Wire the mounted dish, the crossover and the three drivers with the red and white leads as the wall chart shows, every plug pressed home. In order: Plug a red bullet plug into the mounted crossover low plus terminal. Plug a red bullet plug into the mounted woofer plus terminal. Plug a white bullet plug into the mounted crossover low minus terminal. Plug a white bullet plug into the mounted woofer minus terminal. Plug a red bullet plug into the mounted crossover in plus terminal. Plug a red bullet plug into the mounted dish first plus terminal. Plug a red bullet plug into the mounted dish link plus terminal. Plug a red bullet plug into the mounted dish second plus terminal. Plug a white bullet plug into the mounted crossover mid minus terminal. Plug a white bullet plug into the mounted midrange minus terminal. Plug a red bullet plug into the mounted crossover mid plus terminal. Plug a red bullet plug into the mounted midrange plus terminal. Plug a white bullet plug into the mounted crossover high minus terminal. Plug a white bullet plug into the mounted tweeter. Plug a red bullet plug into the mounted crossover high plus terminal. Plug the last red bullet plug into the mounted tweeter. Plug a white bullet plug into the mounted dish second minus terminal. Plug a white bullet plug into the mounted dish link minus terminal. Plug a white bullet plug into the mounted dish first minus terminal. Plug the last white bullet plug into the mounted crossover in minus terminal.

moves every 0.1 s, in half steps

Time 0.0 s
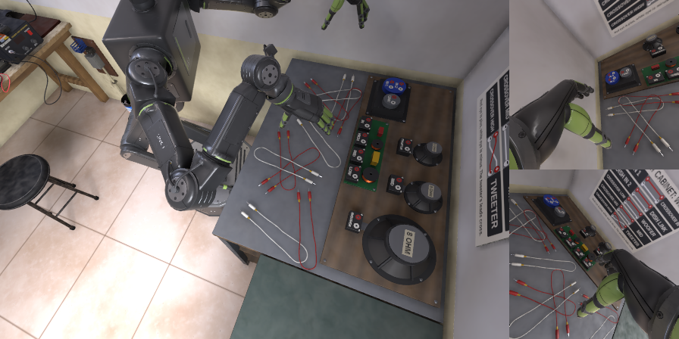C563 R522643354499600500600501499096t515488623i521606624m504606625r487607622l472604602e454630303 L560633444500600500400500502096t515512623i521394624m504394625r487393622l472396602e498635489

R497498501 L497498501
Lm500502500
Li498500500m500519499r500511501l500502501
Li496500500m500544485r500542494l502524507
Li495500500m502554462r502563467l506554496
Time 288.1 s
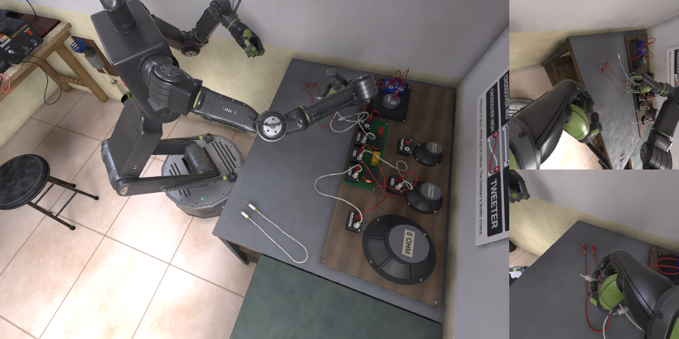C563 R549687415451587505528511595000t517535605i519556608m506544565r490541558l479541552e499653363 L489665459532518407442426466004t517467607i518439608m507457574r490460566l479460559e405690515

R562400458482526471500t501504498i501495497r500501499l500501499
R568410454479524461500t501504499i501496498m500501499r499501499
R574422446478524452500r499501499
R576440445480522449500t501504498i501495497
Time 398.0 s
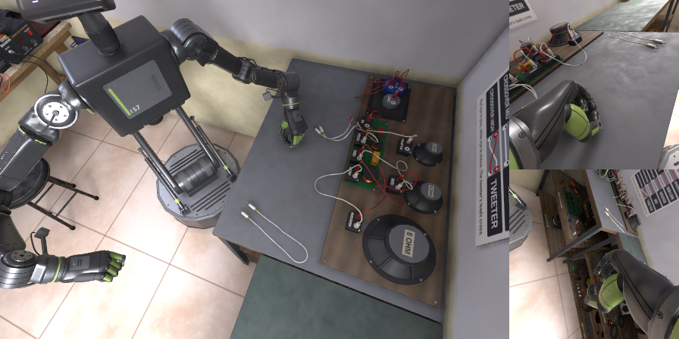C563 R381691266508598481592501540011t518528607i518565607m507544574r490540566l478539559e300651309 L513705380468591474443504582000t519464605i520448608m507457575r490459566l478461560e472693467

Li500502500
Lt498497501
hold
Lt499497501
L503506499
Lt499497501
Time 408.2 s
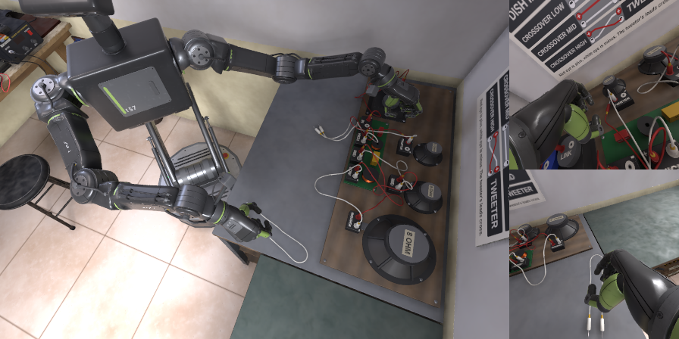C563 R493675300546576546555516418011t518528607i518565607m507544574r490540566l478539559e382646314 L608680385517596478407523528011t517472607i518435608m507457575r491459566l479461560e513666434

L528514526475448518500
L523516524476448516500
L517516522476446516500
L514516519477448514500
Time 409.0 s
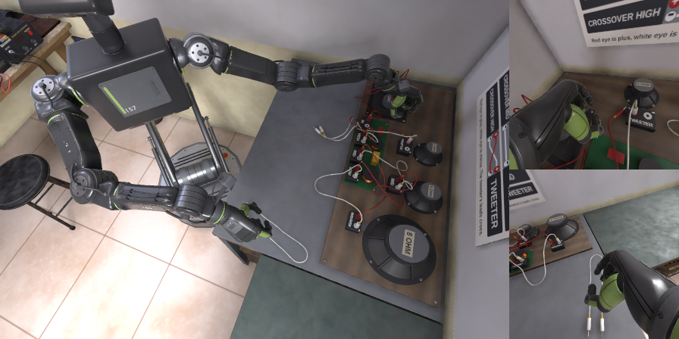C563 R493675300546576546555516418011t518528607i518565607m507544574r490540566l478539559e382646314 L615686390515591462405504470011t517472607i518435608m507457575r491459566l479461560e514666426

hold
hold
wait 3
L501514481501498498500
L508530460501496498500
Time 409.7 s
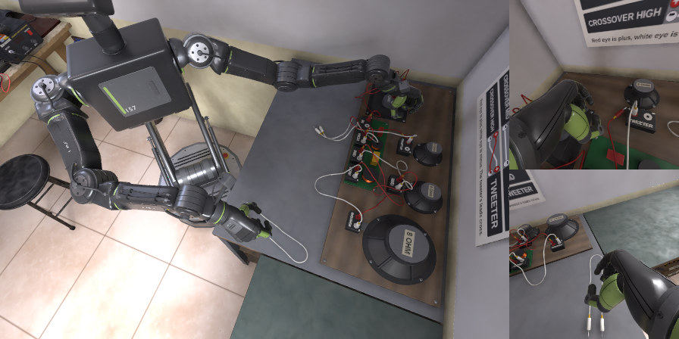C563 R493675300546576546555516418011t518528607i518565607m507544574r490540566l478539559e382646314 L615688389516591463405504469011t517472607i518435608m507457575r491459566l479461560e514666425

L510540448500494500500
L511536452498494499500
L505536467
L502532486
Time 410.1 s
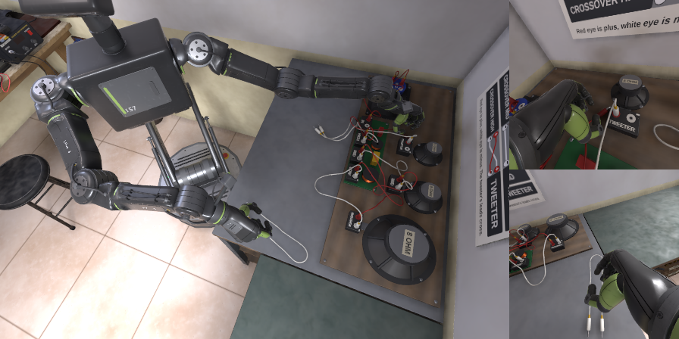C563 R493675300546576546555516418011t518528607i518565607m507544574r490540566l478539559e382646314 L618697379517591463406504466011t517472607i518435608m507457575r491459566l479461560e514665416

L497524497
L497516501t500495500i500505500
L497508501
L497504501i500505500
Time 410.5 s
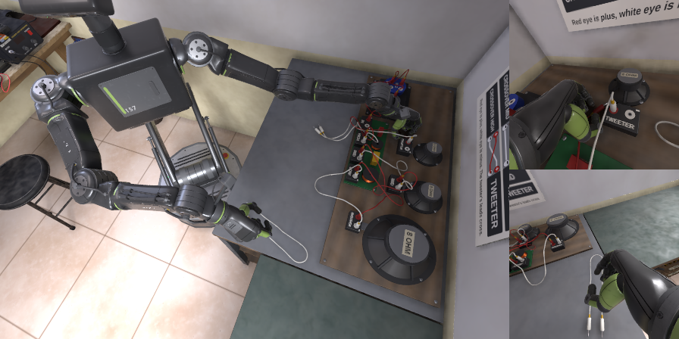C563 R493675300546576546555516418011t518528607i518565607m507544574r490540566l478539559e382646314 L618701378517591463406504466005t517468607i518438608m507457575r491459566l479461560e514666415

Lt500498500i500505500
Li500505500
Lt500498500i500505500
Lt500499500i500501500
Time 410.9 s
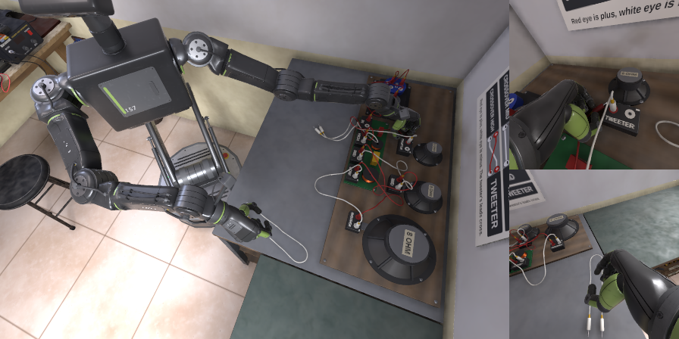C563 R493675300546576546555516418011t518528607i518565607m507544574r490540566l478539559e382646314 L618702378517591463406504466001t517466607i518443608m507457575r491459566l479461560e514666415

Lt501498498i501503498m500500499l500500499
Lt501495496i501505496m500500497r499500497l500500497
Lt501494496i501507496l501500497
Lm500500497r500500497
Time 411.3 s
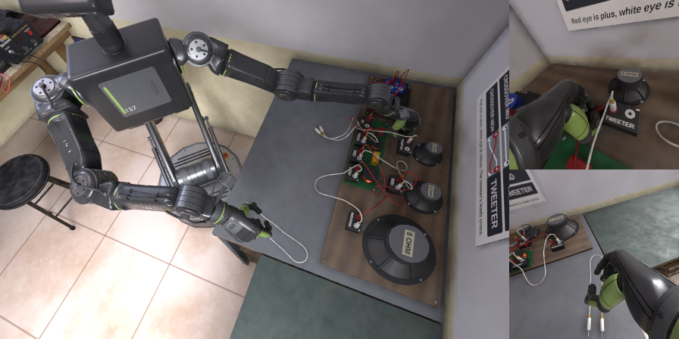C563 R493675300546576546555516418011t518528607i518565607m507544574r490540566l478539559e382646314 L618702378517591463406504466000t518465606i519444607m507457572r490459563l479461557e514666415

Lt501492497i502508496m500500497r500500497l501499497
Lm500500497
Li502509496m500500497r500500497l500500498
L493496506t500492496m500500497r500499497l500500498
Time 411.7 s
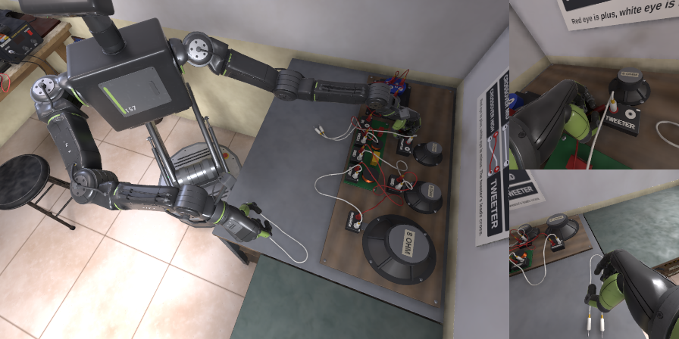C563 R493675300546576546555516418011t518528607i518565607m507544574r490540566l478539559e382646314 L618702378518591463406504466000t518465606i520444608m507457569r490459560l479460555e514666415

L490496515m500500497r500500498
L489496517t500496498i500504498m500500499r500500499
Lt501500500i499500500m500500502r500500502l500500501
Lt501503500i499497499r500500502
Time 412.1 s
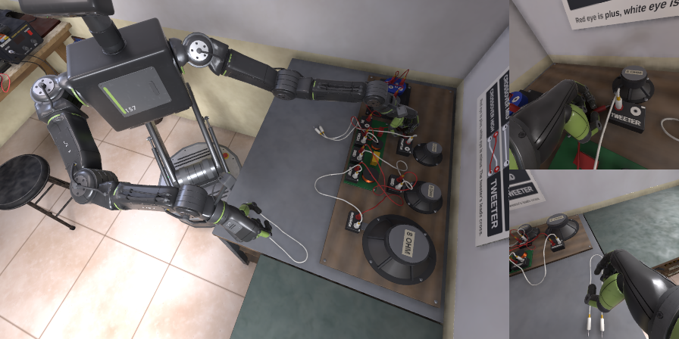C563 R493675300546576546555516418011t518528607i518565607m507544574r490540566l478539559e382646314 L617701381518591463406504466000t518465606i520444609m507457567r490459559l479460553e513668418

L497496501t501505501i500495499
Lt500506501i500492500m500500502r500500502l501500502
Lt500502500i499495500m500500504l500500502
Lt499500499i498497500m500500504r500501503
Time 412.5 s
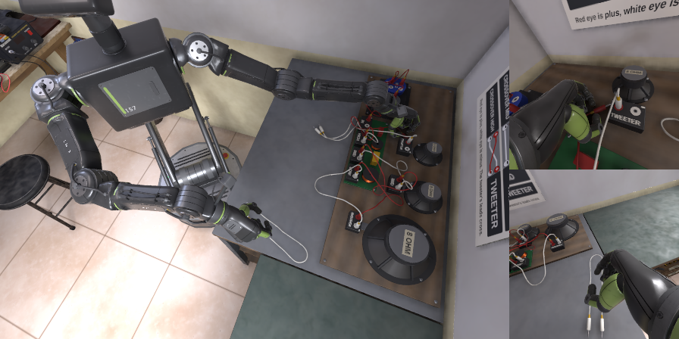C563 R493675300546576546555516418011t518528607i518565607m507544574r490540566l478539559e382646314 L617702381517591463406504466009t518471607i520437608m507457570r490459562l479460556e513668418

Lm499500503r500501503l500500502
L499496497m499500502r500500502
L500498494r500500502l500500502
L499502493l500500502
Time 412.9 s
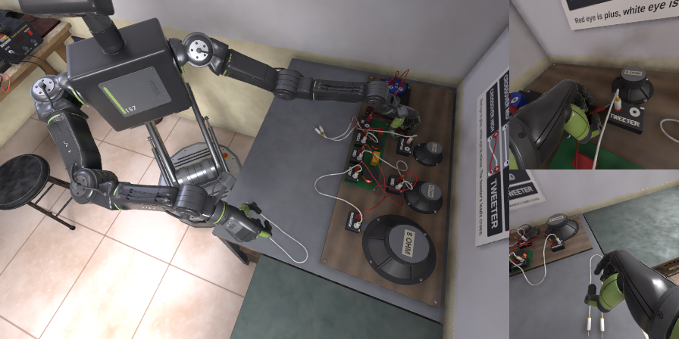C563 R493675300546576546555516418011t518528607i518565607m507544574r490540566l478539559e382646314 L617702380517591463406504466008t518470606i518436608m506457574r490460565l478460558e514667417

L497504497t500499500i500501500
L497504501t500495500i500505500r500500501
L497506501
L497506501i501505500
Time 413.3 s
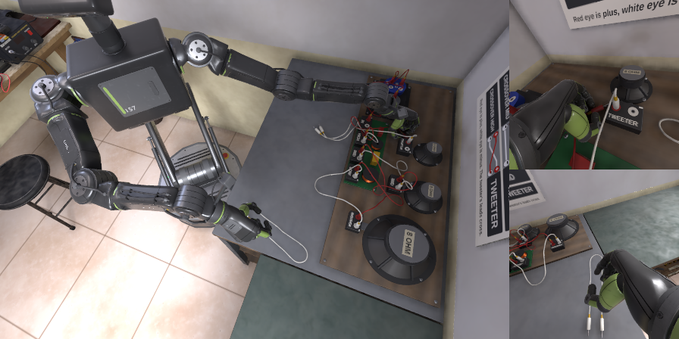C563 R492675300546576546555516418011t518528607i518565607m507544574r490540566l478539559e382646314 L618702380518591462406504466003t518466606i518440608m506457574r490460566l478461559e514667416

Li500505500
Li500505500
Lt499502500i500501499
Lt500498499i501504497m500500499r500499498l501500499
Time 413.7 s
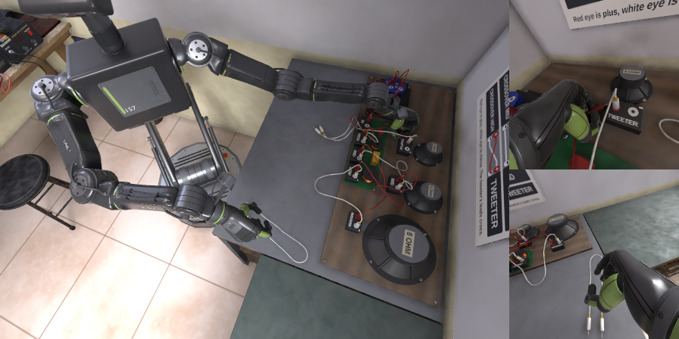C563 R493675300546576546555516418011t518528607i518565607m507544574r490540566l478539559e382646314 L618702380518591462406504466001t518465606i518443608m506457574r490460566l478460559e514667416

Lt500495497i501506495m501500497r500500497l501500497
Lt500494497i501507496
Lt500493498i501507497m500500497r500500497l501500497
Lm500500497r500500497
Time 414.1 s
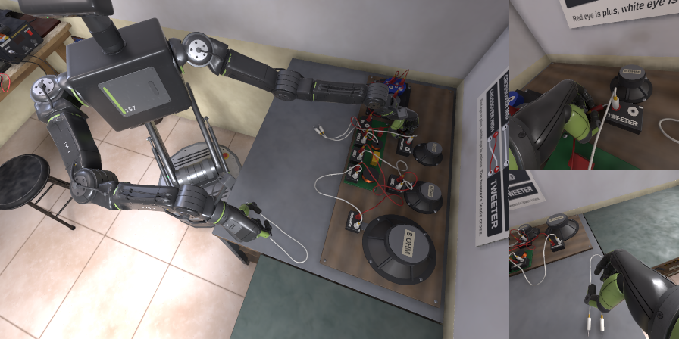C563 R493675300546576546555516418011t518528607i518565607m507544574r490540566l478539559e382646314 L618703379518591462406504466000t519465604i519444607m507457570r491460563l479460556e514667416

L495486507m500500497l500500498
L492464514i502508497m500500497r499500497l500500498
L494436519503504497500i501507497m500500497l500500498
L498422521509510495500t500496498i500504498m500500497r500499497l500499498
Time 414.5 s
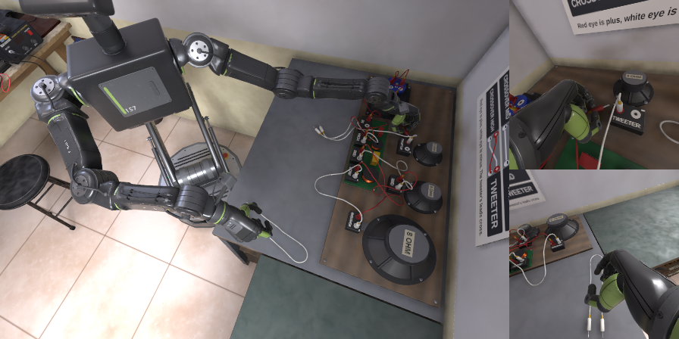C563 R493675300546576546555516418011t518528607i518565607m507544574r490540566l478539559e382646314 L617696382518591463406505467000t518465606i519445608m507457566r490460559l479460554e514667419

L501418513522520489500t500497499r500499498
L501416503535532482500i501503499m500499498l500499499
L498420484550544477500r500498499
L494428467561554471500m500499500
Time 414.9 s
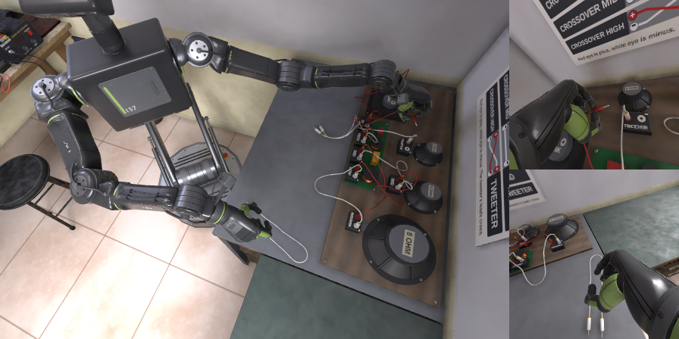C563 R493675300546576546555516418011t518528607i518565607m507544574r490540566l478539559e382646314 L618680383523596482403522492000t518465606i519444608m507456564r490459557l478459552e517661422

L492440456567562467500t501496498
L489456448572566466500i500504498
L488476445572566466500t501495497i500505497m500500499
L486492445572566466500t501494497r499499499l500499499
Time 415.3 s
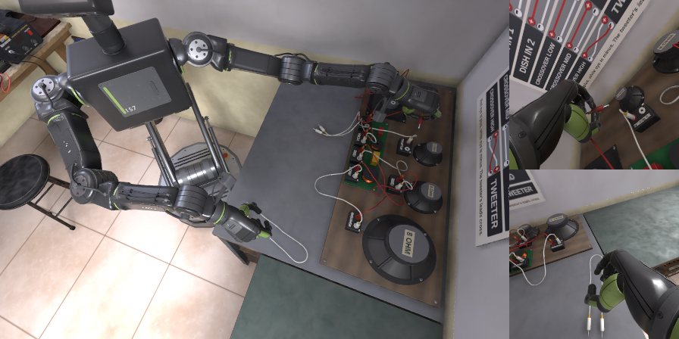C563 R493675300546576546555516418011t518528607i518565607m507544574r490540566l478539559e382646314 L618670374546587516421533551000t518465606i519445608m507455564r490458557l478459552e518657424

L485508451569564468500t501493497i501506497
L484522459567562469500t501492496i501507496
L486528471556554473500
L490528483543542479500t501491496i502509495
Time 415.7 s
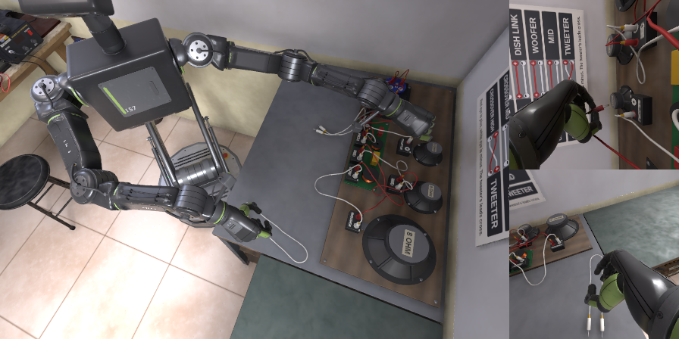C563 R493675300546576546555516418011t518528607i518565607m507544574r490540566l478539559e382646314 L616673365574563526459511590000t518465606i519445608m507456563r490457556l478458551e518656427

L493520491528528485500
L494510498516516492500t500494498i501507497m500499499
L496502500t500496499i500505498m500499500
hold
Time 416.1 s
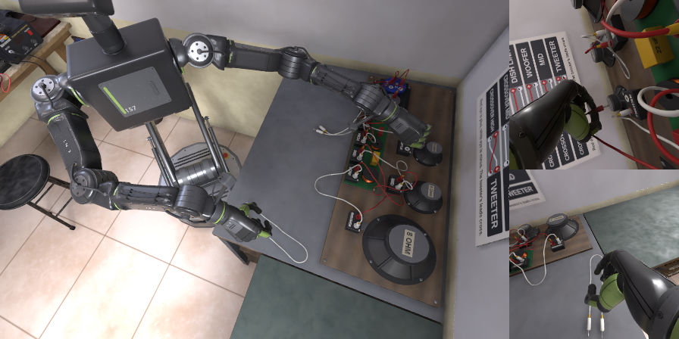C563 R493675300546576546555516418011t518528607i518565607m507544574r490540566l478539559e382646314 L616676363581553524472500596000t518465606i519445608m507455563r490457556l478458551e518655430

Lm500500501r500500501l501501501
Lm500501501
hold
hold
L497510501497500492500
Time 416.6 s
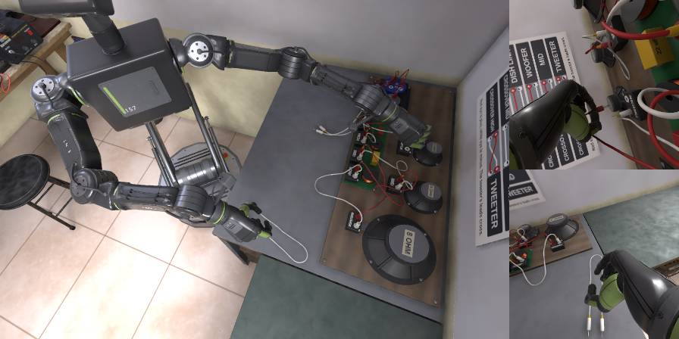C563 R493675300546576546555516418011t518528607i518565607m507544574r490540566l478539559e382646314 L616676363581553524472500596000t518465607i519445609m507456564r490457557l479459552e518655429

L500524500494500487500
L500534500496500490500t500495498i501505497
L502532501
L498526499
